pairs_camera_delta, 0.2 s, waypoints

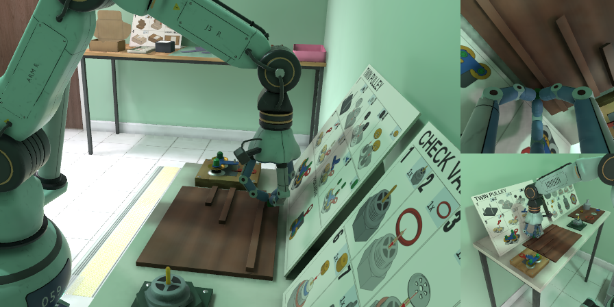R 78 91 838, -2 94 34, -28 -33 90, 8, tips 0 -11 133, 11 6 133, -10 6 133. Base. Camera 397, 3 -94 -34

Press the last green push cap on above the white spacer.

position x=-3 y=-28 z=-1 grip=-8 thumb thumb_x=+0 thumb_y=+7 thumb_z=-5 index index_x=-10 index_y=-5 index_z=-8 middle middle_x=+10 middle_y=-6 middle_z=-8 | base forward=+0 left=+0 turn_left=+0.0
